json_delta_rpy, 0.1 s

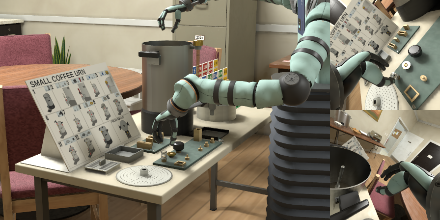R 569 -214 372, 16 32 -93, 93 26 25, 26, tips 13 20 105, 21 58 105, 6 59 105. L 509 316 76, 0 -2 -100, -87 50 -1, 32, tips 13 -17 105, 20 -62 105, 5 -61 105. Base. Camera 310 1824 548, 13 -96 -24, -99 -13 0

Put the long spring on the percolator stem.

{"right": {"grip": 0.32}, "left": {"position": {"x": 0.4, "y": 0.1, "z": -0.3}}}
